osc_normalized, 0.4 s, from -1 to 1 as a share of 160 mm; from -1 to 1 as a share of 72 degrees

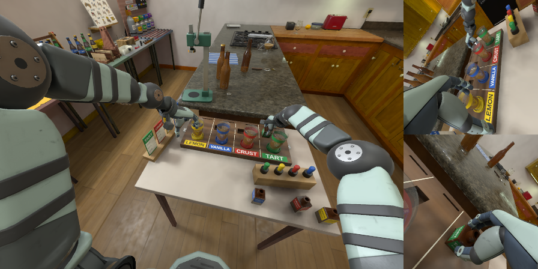R 730 -186 60, 0 4 -100, 100 1 0, 31, tips 13 17 104, 20 61 105, 5 61 105, -9 36 47. L 520 164 188, 0 0 -100, -77 64 0, 69, tips 13 2 105, 20 -80 105, 6 -80 105, -8 -34 55. Base. Camera 135 18 579, 68 16 -71, 22 -98 0

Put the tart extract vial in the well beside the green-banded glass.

[0.000, -0.002, -0.009, 0.000, 0.000, 0.000, 0.17, -0.004, -0.110, 0.025, 0.006, 0.060, 0.017, 0.008, 0.053, 0.015, 0.000, 0.000, 0.000, 0.000, 0.000, 0.000, 0.000, 0.000, 0.000, -0.72, 0.000, 0.000, 0.000, 0.000, 0.000, 0.000, 0.000, 0.000, 0.000, 0.000, 0.000, 0.000, 0.000, 0.000, 0.000]
